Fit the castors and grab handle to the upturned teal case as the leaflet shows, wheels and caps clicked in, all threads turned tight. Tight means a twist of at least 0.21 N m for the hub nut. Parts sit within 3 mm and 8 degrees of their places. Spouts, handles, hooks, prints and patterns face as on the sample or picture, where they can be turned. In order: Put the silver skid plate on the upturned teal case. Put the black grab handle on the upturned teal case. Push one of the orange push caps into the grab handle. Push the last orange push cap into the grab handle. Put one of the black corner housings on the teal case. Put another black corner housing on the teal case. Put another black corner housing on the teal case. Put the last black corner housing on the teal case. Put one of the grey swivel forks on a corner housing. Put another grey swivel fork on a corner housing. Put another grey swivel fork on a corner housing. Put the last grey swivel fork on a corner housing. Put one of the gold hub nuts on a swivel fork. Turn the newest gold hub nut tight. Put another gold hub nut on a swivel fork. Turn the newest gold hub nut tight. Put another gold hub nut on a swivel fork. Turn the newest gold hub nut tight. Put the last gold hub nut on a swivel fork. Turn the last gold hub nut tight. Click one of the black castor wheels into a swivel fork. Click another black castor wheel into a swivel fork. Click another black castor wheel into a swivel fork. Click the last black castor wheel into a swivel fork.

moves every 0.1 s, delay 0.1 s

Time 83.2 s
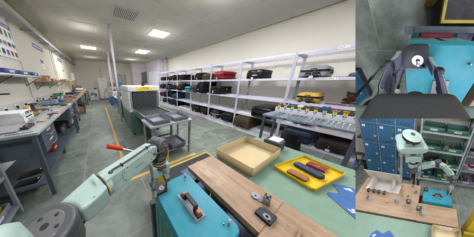C517 R478632371500600500585500553057e436579292 E537517

hold
R500500500500500500511
hold
hold
hold
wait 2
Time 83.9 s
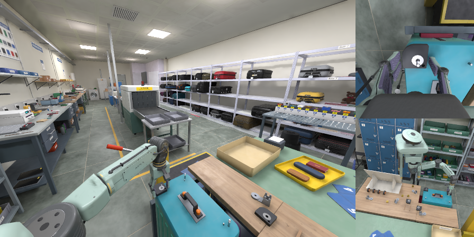C517 R478632371500600500585500553068e436579292 E537517

R503487498500501500500
R509475495500504500508
R522468487500509500500
R535472479500514500500e504486501
R543479474500517500500e504486501
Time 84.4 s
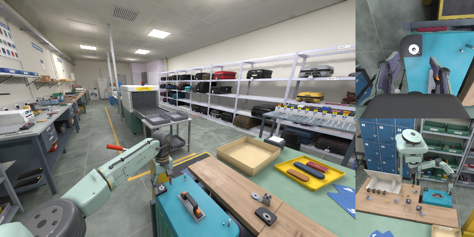C517 R482624369500600500588500548072e437575292 E537517

R547486472500519500500e506491505
R548492471499520499500e507496508
R549496471499520499500e509498511
R548498471499519500500e511497513
R549499471500520500500e514497516
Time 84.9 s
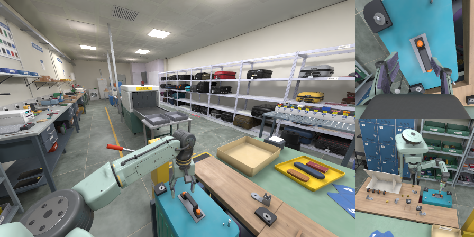C517 R505617355500600500598500518076e440571294 E537517

R548500472499519499500e515500518
R548500471499519499500e518499520
R549501471499520500500e521498522
R549501471500520500500e525497523
R549500471500520499500e527497523
